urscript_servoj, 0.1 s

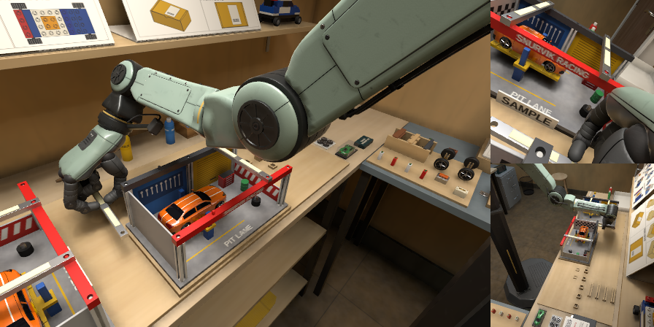R joints 42 31 55 38 -87 -80, 582 -272 869, -7 9 -99, 78 63 0, 2, tips 23 40 129, 25 68 131, 8 54 76, -14 51 67. Torso joints 764. Base. Camera 326 148 1292, -6 -82 -57, -100 2 8
servoj([0.7243, 0.5462, 0.9667, 0.6563, -1.5179, -1.4047])
rq_move(252)
set_thumb([0.023, 0.040, 0.129])
set_index([0.025, 0.068, 0.131])
set_middle([0.008, 0.054, 0.076])
set_ring([-0.014, 0.051, 0.067])
set_torso([0.764])
set_base([0.000, 0.000, 0.0000])

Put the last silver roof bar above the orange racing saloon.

servoj([0.7244, 0.5504, 0.9424, 0.6570, -1.5034, -1.4162])
rq_move(255)
set_thumb([0.023, 0.047, 0.126])
set_index([0.026, 0.061, 0.127])
set_torso([0.790])
set_base([0.000, 0.000, 0.0004])
